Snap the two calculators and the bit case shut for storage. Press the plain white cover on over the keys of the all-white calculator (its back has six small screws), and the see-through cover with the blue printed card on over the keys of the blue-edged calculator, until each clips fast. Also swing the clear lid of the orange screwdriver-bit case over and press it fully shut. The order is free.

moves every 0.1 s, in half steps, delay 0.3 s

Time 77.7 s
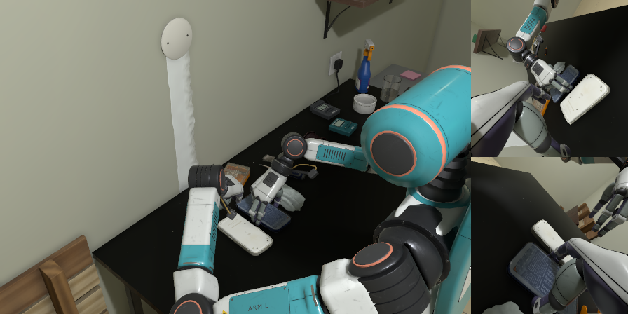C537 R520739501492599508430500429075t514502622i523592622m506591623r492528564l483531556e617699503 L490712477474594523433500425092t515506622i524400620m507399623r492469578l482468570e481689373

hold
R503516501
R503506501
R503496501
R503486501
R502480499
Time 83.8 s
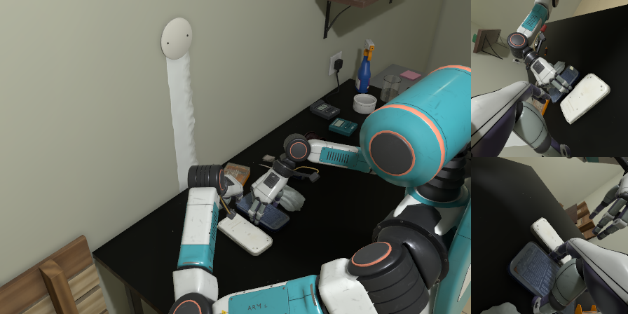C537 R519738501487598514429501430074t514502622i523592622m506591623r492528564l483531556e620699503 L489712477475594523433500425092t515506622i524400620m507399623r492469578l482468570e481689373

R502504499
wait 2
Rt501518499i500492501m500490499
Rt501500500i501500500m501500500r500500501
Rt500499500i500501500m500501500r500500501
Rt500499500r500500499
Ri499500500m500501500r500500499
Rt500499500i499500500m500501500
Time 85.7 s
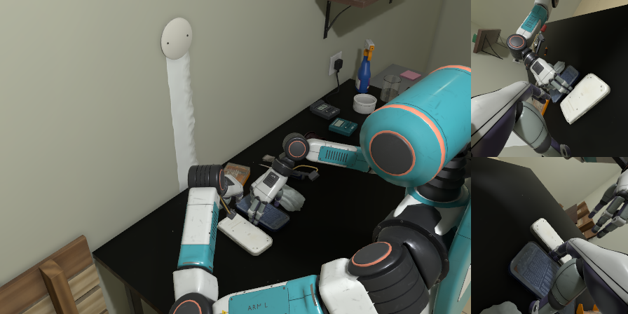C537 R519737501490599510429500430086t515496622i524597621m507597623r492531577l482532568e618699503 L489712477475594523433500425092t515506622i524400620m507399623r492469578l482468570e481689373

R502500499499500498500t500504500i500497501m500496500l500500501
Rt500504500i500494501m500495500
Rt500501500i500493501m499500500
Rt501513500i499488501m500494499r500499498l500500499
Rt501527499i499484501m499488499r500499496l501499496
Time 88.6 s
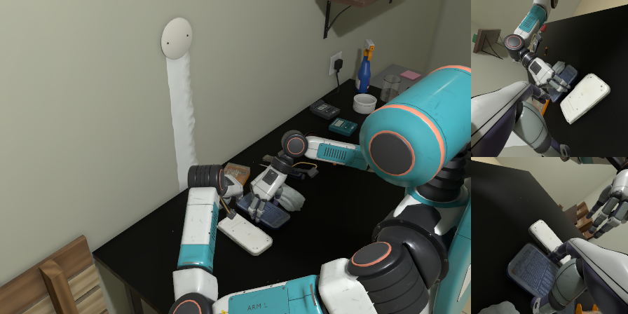C537 R519735502491599510429500430074t515501623i524589623m507590623r492529565l484531556e618698504 L489712477475594523433500425092t515506622i524400620m507399623r492469578l482468570e481689373

hold
hold
hold
R499504498
R499510498
R500512500
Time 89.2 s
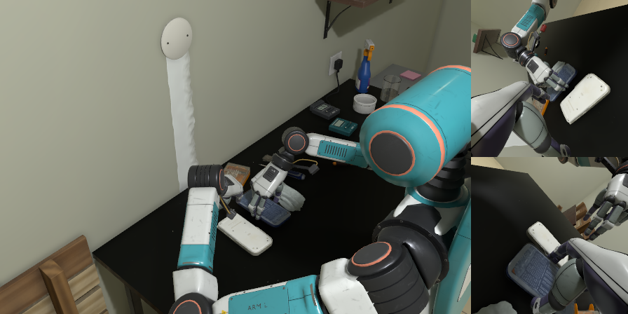C537 R520734502491599510429500430074t515501623i524589623m507590623r492529565l484531556e618697504 L489712477475594523433500425092t515506622i524400620m507399623r492469578l482468570e481689373

R500510500
R502510499
R502512499t501528498i499483501m499487499r500500498 L500498496t500502500i500498499m499498500
Rt500510500i500494501m500496500r500500499 L496496481502500503500t500504500i500496499m499496500
R500500500t500499500i500501500m500501500r500500501 L491492464504500507500
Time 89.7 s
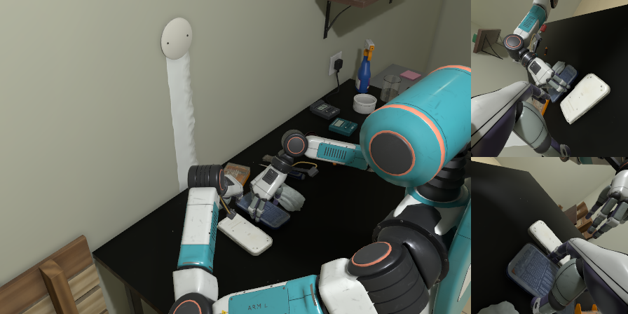C537 R519737501491599510429500430074t515501623i524589623m507590623r492529565l484531556e618698503 L489712477475594523433500425092t515506622i524400620m507399623r492469578l482468570e481689373

R500486500r500500501 L485488444508500509500t500502500
R502470499t500499500m500501500 L480484428510500510500
R504452500502500503500i500501500r500500499 L480482420511500512500
R513440502503498505500t500498500i500503500m500503500 L479484418511502512500
R534438511510498510500t500495500i500507498m500507500r500500503l500500502 L478484421511502512500
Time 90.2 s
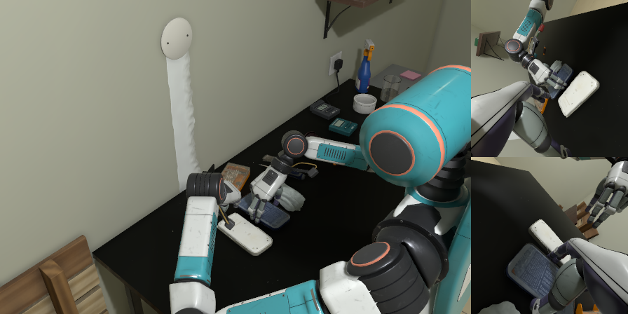C537 R520734502490599510429500430078t515498622i524591623m507592623r493528566l484531556e618698504 L485709464467590529434500425093t515510622i524396619m506395623r492469578l482468570e480688359

R556440519517498518500t500493500i500510498m500510500r499501506l499500508 L477484423510500513500
R575442522522496522500t500493499i500510497m500511500l499500507e605462512 L485486437509500511500
R582444523524496526500l499501510e620450506 L489490456507500508500
R583448524524496526500r500501503 L493496476
R580450524523494524500r500501503
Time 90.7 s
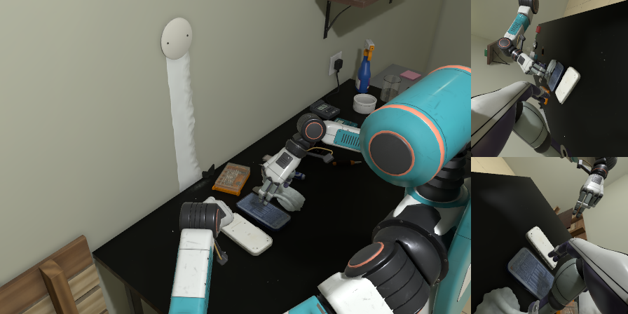C537 R530719506478595522431500428093t515492622i524601620m507601623r492529571l483530562e634691508 L480705446458583537433500426093t515510622i524396619m506395623r492469578l482468570e482682333

R564458519518496520500r500501503l500502505
R545470514512498514500r499501503l500501502
R523484508507498508500r499501503l500501502
R508494502
Rl501500501
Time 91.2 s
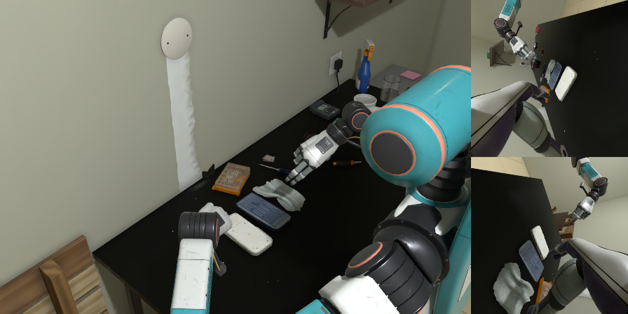C537 R548706511458583537433500426093t515490622i524604619m507605623r492531576l482532569e662673506 L479704443457582538433500426093t515510622i524396619m506395623r492469578l482468570e483680329

R500500500500500500500
hold
hold
hold
hold
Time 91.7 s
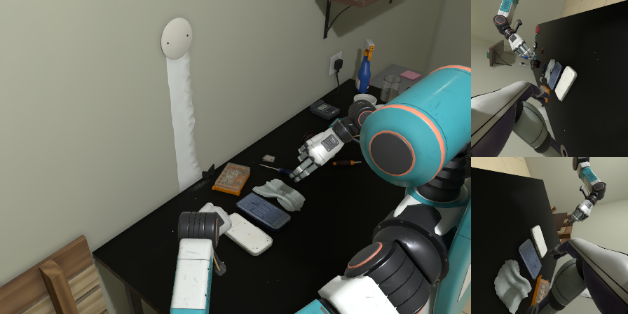C537 R549705512457582538434500425093t515490622i524604619m507605623r491532579l482532570e664671505 L479704443457582538433500426093t515510622i524396619m506395623r492469578l482468570e482680329

hold
hold
hold
hold
hold
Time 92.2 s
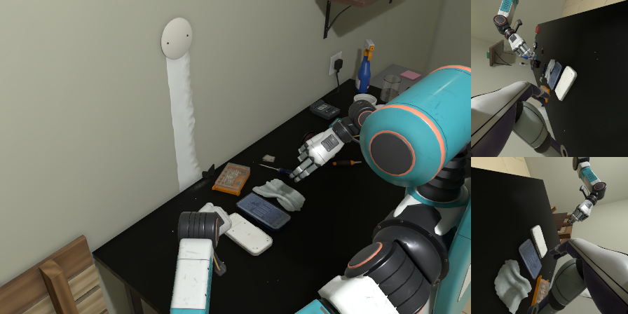C537 R549705512457582538434500425093t515490622i524604619m507605623r491532579l482532570e664671505 L479704443457582538433500426093t515510622i524396619m506395623r492469578l482468570e482680329

done
